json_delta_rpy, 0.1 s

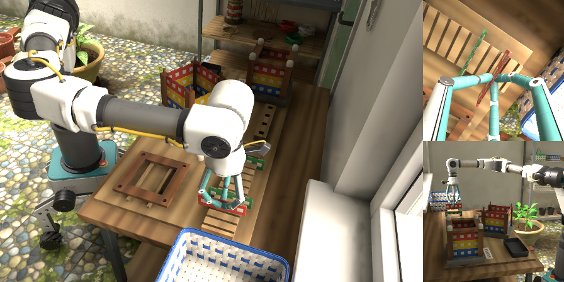R 474 -697 864, 4 5 -100, -47 -88 -6, 0, tips 0 -8 199, 5 4 199, -4 4 199. Base. Camera 330 -1150 1481, 17 73 -67, 98 -19 5

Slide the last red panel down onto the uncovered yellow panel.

{"arm": {"position": {"x": 2.5, "y": 25.3, "z": 9.6}, "rotation": {"roll": -0.1, "pitch": 0.0, "yaw": 3.8}, "grip": 0.05}}
